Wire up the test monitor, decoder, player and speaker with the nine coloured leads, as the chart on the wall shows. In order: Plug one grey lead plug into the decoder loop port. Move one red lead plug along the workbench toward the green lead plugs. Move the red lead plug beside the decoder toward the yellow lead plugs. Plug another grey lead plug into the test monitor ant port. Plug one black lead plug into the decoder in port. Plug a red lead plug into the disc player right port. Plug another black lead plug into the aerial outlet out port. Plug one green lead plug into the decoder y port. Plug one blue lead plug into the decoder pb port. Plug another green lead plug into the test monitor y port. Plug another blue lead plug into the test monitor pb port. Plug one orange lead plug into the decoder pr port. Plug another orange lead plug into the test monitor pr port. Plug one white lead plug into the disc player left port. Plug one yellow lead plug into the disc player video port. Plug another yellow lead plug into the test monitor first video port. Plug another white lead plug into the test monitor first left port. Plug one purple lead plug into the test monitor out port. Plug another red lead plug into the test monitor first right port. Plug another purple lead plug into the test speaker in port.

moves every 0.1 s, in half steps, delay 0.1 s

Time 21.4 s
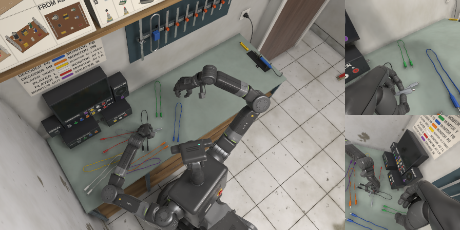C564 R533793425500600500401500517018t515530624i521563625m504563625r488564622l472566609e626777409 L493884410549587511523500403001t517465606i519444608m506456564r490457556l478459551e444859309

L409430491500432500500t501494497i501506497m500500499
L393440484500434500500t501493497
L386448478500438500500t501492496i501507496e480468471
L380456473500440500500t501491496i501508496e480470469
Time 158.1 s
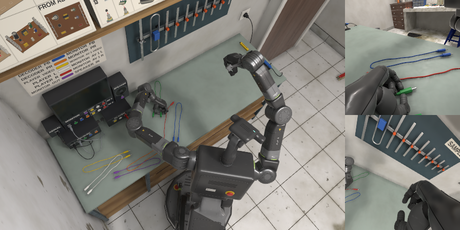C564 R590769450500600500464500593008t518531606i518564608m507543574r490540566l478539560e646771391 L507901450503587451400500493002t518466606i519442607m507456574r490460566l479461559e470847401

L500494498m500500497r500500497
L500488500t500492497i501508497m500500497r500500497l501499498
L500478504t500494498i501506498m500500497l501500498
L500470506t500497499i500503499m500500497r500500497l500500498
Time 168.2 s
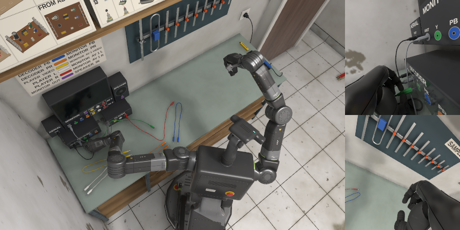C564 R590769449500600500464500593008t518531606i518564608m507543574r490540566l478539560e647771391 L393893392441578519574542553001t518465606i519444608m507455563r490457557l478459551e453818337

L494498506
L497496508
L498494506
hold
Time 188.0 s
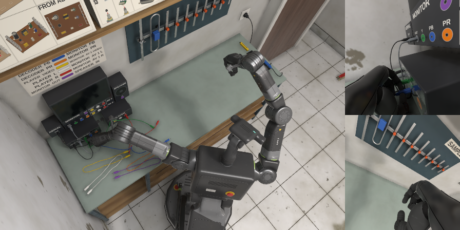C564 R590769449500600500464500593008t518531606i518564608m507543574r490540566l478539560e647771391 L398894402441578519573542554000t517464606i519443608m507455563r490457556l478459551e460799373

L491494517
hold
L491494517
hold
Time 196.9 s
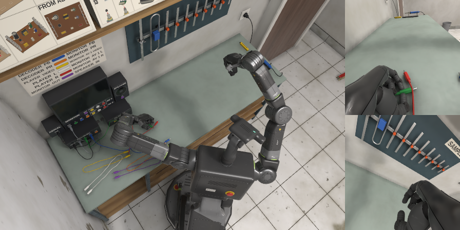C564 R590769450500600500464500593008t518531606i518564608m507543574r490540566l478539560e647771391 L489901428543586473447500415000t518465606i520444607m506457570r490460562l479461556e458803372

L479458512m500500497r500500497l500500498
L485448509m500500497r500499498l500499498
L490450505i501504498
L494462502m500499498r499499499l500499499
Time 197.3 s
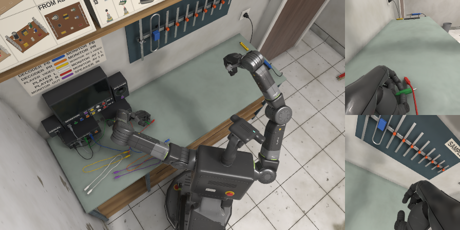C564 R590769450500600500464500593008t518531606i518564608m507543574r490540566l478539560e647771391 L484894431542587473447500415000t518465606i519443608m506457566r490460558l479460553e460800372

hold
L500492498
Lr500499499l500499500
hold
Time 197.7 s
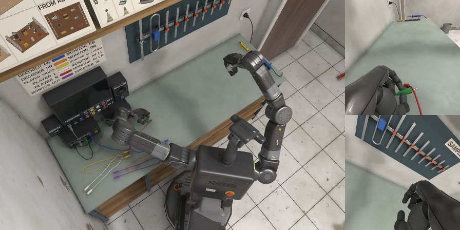C564 R590769450500600500464500593008t518531606i518564608m507543574r490540566l478539560e647771391 L484890432542587473447500415001t518465606i519443608m506456564r490459558l478459552e461797371

hold
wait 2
L502496498
hold
hold
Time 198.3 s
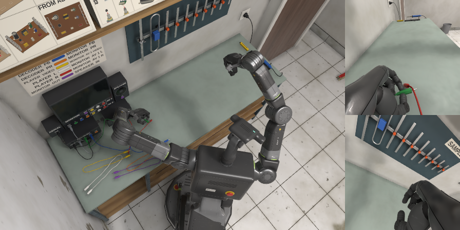C564 R590769450500600500464500593008t518531606i518564608m507543574r490540566l478539560e647771391 L484890432543586473447500415001t518465606i519443608m506456564r490458557l478458552e461797371

hold
L500476498
L496450496500496500500
L493418486502490500500
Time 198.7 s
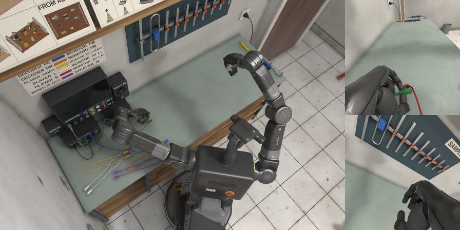C564 R590769450500600500464500593008t518531606i518564608m507543574r490540566l478539560e647771391 L483887432543586473447500415001t518465606i519443608m506456564r490458557l478458552e461796371

L490398473502482500500
L491388455504472498500
L488390445506464498500
L478404451508452497500r500499499
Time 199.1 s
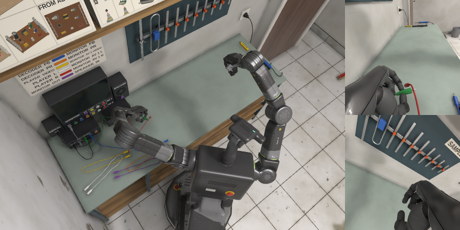C564 R590769450500600500464500593008t518531606i518564608m507543574r490540566l478539560e647771391 L481868426546587482460502408001t518465606i519443608m506456564r490458557l478458552e468782361

L466422470508442497500t501495498i501505498l500500499
L449446494510436497500i500504498m500499499
L437462511510434499500
L425476520510434499500
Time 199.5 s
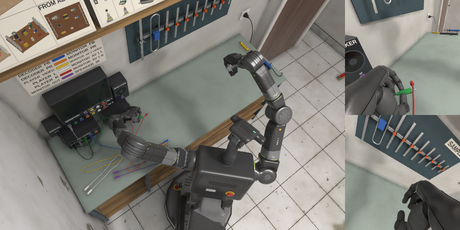C564 R590769449500600500464500593008t518531606i518564608m507543574r490540566l478539560e647771391 L474855423550586507498509400001t518465606i518443608m506455563r490457556l478458551e477771344

L417482520510434501500i501505498
L411488519510434503500
L405492517510432505500t500494498i501506497
L403496511509432507500t500493497
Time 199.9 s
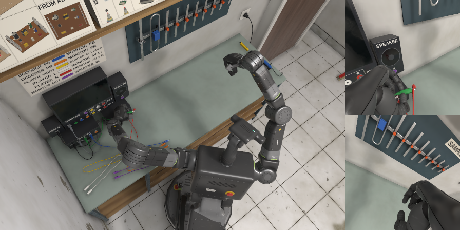C564 R590769450500600500464500593008t518531606i518564608m507543574r490540566l478539560e647771391 L456852428540585533541516410001t518465606i519444608m506455563r490457556l478458551e479771336

L400500505509432507500t501492497i502507496
L398502498507432510500t502491496i502508495
L395502492507432510500t502490495i502509495e454584443
L398502481505432512500e454592449
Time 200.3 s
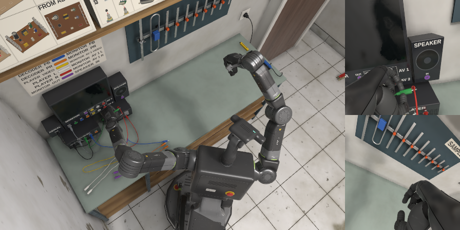C564 R590769450500600500464500593008t518531606i518564608m507543574r490540566l478539560e647771391 L436852430517584551575522438001t518465606i520444608m506455563r490457556l478458551e474778328

L400504471505432512500e457586465
L403504461503430514500e465570485
L409502457503432514500e470550502
L414506448501430514500e475536518
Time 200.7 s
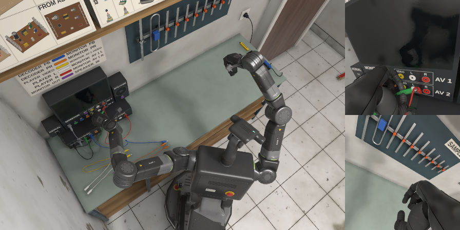C564 R590769449500600500464500593008t518531606i518564608m507543574r490540566l478539560e647771391 L415854423487583554593529478001t518465606i520444608m506455563r490457556l478458551e467793321

L420508446501432512500e476524530
L428512443499436512500
L436512445497438512500
L448514452497448510500
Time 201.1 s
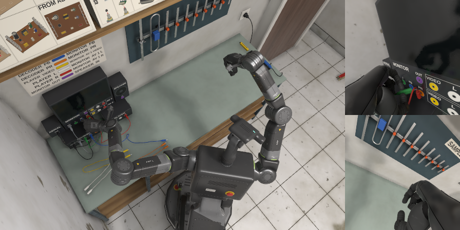C564 R590769449500600500464500593008t518531606i518564608m507543574r490540566l478539560e647771391 L398856412459581542591536520001t518465606i520444608m506455563r490457556l478458551e462799325

L459516463497456508500
L466522472496462506500
L468528480496466506500t501491495
L469532494496474504500t501492496i500508496
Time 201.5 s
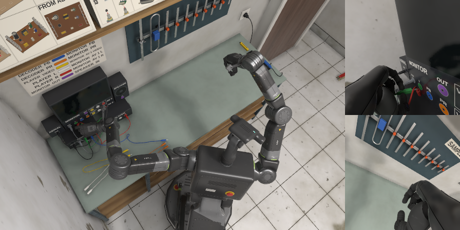C564 R590769449500600500464500593008t518531606i518564608m507543574r490540566l478539560e647771391 L390860405445579527580540545001t518465606i520444608m506455563r490457556l478458551e459802332

L474530506498484504500t500495497i499505497
L486520507t500495498
L496506502
hold
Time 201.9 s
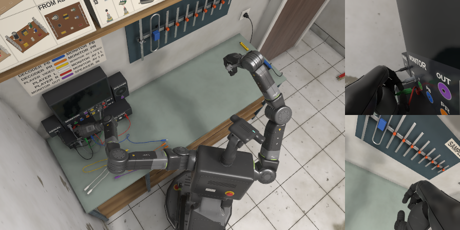C564 R590769450500600500464500593008t518531606i518564608m507543574r490540566l478539560e647771391 L385866405441578520574542552001t517465606i519444608m506455563r490457556l478458551e455807340

L502496498500500500500
hold
L509490491
L524476476
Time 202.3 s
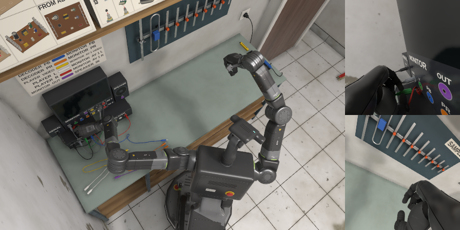C564 R590769449500600500464500593008t518531606i518564608m507543574r490540566l478539560e647771391 L385866405441579520574542552001t517465607i519444608m506455563r490457556l478458551e455807340

L546460465502504500500
L567452461502510498500
L589456477503528492500m500501501
L609466506505548486500t501493497i501506497
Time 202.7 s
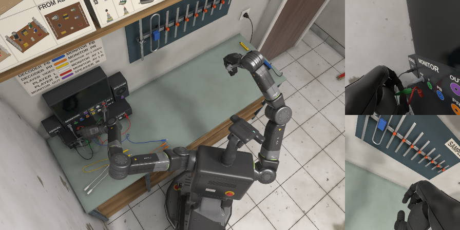C564 R590769449500600500464500593008t518531606i518564608m507543574r490540566l478539560e647771391 L395859399443579523577541549001t517465607i519444608m506455563r490457556l478458551e459802332

L626478527507562481500i501507496
L633484536507566479500t501492496m500500499
L635490542505568480500t501491495i502508495
L634498548503568480500t501490495i502509495
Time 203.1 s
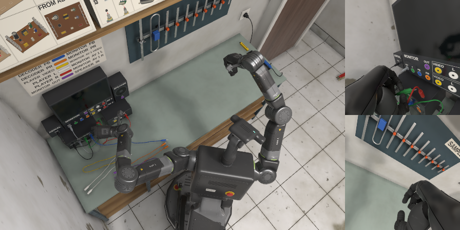C564 R590769449500600500464500593008t518531606i518564608m507543574r490540566l478539560e647771391 L419855405466583544594530516000t517465606i519444608m506455563r490457556l478458551e468795316

L629510557501568480500
L621522567499566480500e502490506
L616534576497564480500
L608546580493562480500
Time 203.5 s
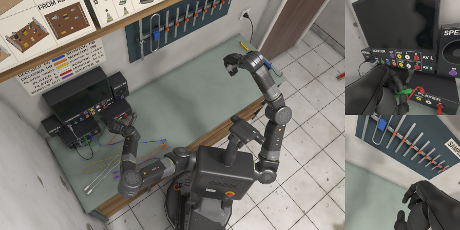C564 R590769449500600500464500593008t518531606i518564608m507543574r490540566l478539560e646771391 L447859418502586551594516469000t517465606i519444608m506455563r490457556l478458551e471793312

L604552583493562482500
L604556581491562485500
L595562569491556487500
L576566553493546488500
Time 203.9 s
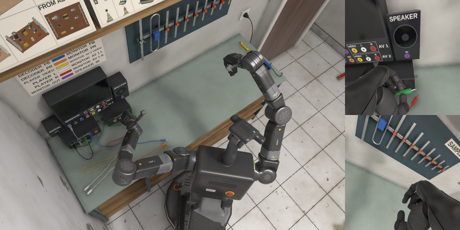C564 R590769449500600500464500593008t518531606i518564608m507543574r490540566l478539560e646771391 L465869431527587541578505438000t517465606i519444608m506455563r490457556l478458551e465794323

L553574534495530492500
L529578516498516496500
L516574501494506504500t501491496i501508496
L515560491487502515500t501492496i501507496
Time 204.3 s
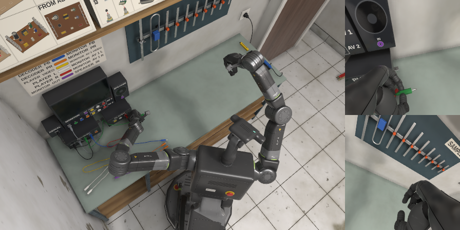C564 R590769450500600500464500593008t518531606i518564608m507543574r490540566l478539560e647771391 L475886437537587531565500424000t517465606i519444608m506455563r490457556l478458551e457804337

L519542485482500523500t501491496i501508496
L523528482478500528500t501494497i501506497m500499500
L521520480476500528500t501495498i500505498
L521518480476500528500m500500501
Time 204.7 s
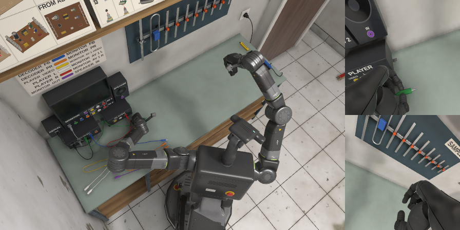C564 R590769450500600500464500593008t518531606i518564608m507543574r490540566l478539560e647771391 L478892434524595521565500424001t517465606i519444608m506455563r490457556l478458551e455807341

L519516483476500528500i501505497
L517508489476500530500
L516502493474500530500
L512496497474500530500
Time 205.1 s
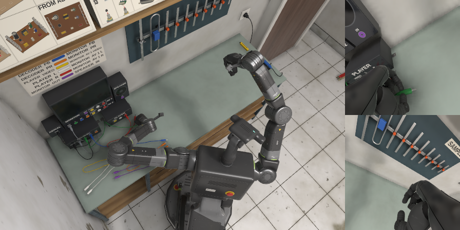C564 R590769450500600500464500593008t518531606i518564608m507543574r490540566l478539560e647771391 L480895431505600505565500424001t517465607i519444608m506455563r490457556l478458551e453811350

L512494499474500530500
L512494501474500530500
L512494501474500530500t501494497
L512494501474500530500t501493497i501506497m500500499
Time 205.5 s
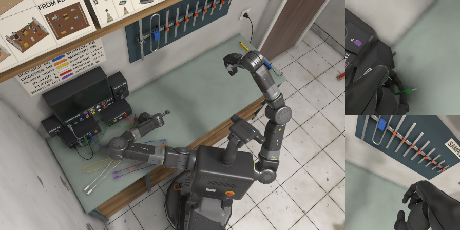C564 R590769450500600500464500593008t518531606i518564608m507543574r490540566l478539560e647771391 L481895430486598488565500424001t517465607i519444608m506455563r490457556l478458551e452822361

L512494501474500532500t501492496i501507496
L512494501474500532500t501491495i501508495
L512494499476500526500t501490495i501509495
L510496497483500517500e517528543
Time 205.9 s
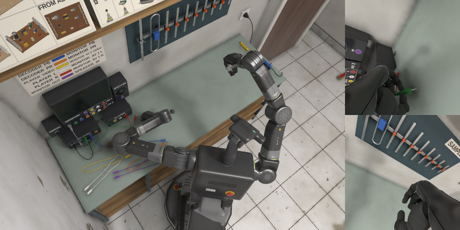C564 R590769450500600500464500593008t518531606i518564608m507543574r490540566l478539560e647771391 L483894430467590471565500424000t517465606i518444608m506455563r490457556l478458551e454837374

L506494498489500513500t501491496i502508496e510498531
L504494500493500511500t501494497i501506497e508480529
L508496499493500509500t501496498i501505498e508472531
L506498500493500509500m500500501e508464531
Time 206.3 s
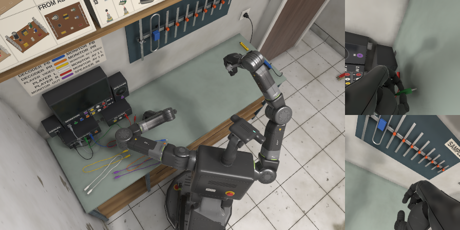C564 R590769449500600500464500593008t518531606i518564608m507543574r490540566l478539560e647771391 L484893430459584465565499424000t517465607i519444608m506455563r490457556l478458551e457840381

L500490496495500508500e506460522
L485480487e495470492
L478474478500500500500
L474472476507500491500
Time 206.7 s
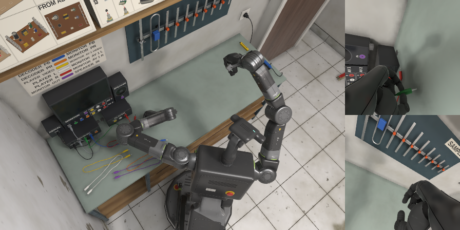C564 R590769450500600500464500593008t518531606i518564608m507543574r490540566l478539560e646771391 L482891429456581462565500424001t518465607i519444608m506455563r490457556l478458551e458833385

L478472478515500483500
L478474480524498474500
L481476481530500466500
L483478481533500461500
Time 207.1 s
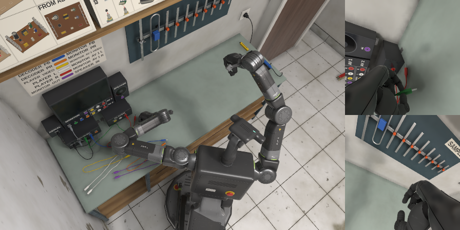C564 R590769450500600500464500593008t518531606i518564608m507543574r490540566l478539560e647771391 L478887425467590471565500424001t518465607i519444608m506455563r490457556l478458551e453832370

L483478483535500459500
L485480485531500464500t500495497
L489484489526500472500t500494497i501505497
L495490492515500485500t500495497
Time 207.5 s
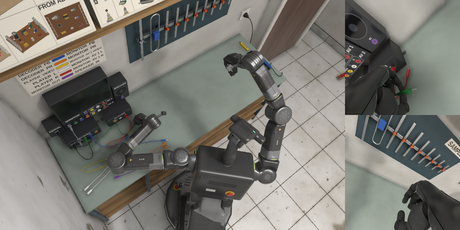C564 R590769449500600500464500593008t518531606i518564608m507543574r490540566l478539560e647771391 L475884423493600494565500424001t517465606i519444608m506455563r490457556l478458551e452833340

Lt500495498
L500496498502500498500
hold
hold
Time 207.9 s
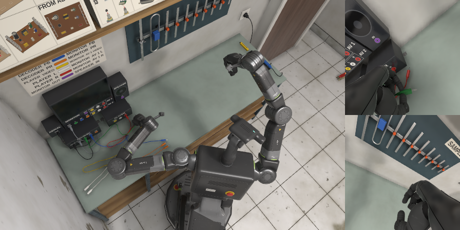C564 R590769450500600500464500593008t518531606i518564608m507543574r490540566l478539560e647771391 L475883423496600497565500424001t517465607i519444608m506455563r490457556l478458551e452833337

L502494498
L504476494
L505452490500498500500e499510492
L502422478502494500500e503512488
